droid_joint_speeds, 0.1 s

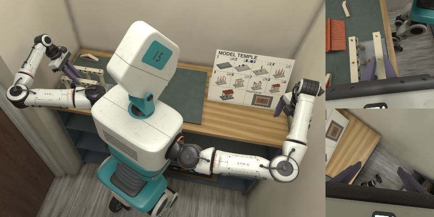R joints 124 70 -98 84 -86 111 -127, 442 -492 1119, 7 -6 -100, -64 -76 0, 128. L joints 85 132 -74 106 123 -99 -87, 165 525 1030, 18 -40 -90, -91 -40 0, 26. Torso joints 360. Base. Camera -369 -391 2030, 51 34 -79, 57 -82 2

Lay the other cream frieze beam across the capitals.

[0.00, 0.00, 0.00, 0.00, 0.00, 0.00, 0.00, 0.00, 0.01, 0.01, -0.08, 0.02, -0.03, 0.06, -0.03, 0.89, 0.000, 0.000, 0.000, 0.00]
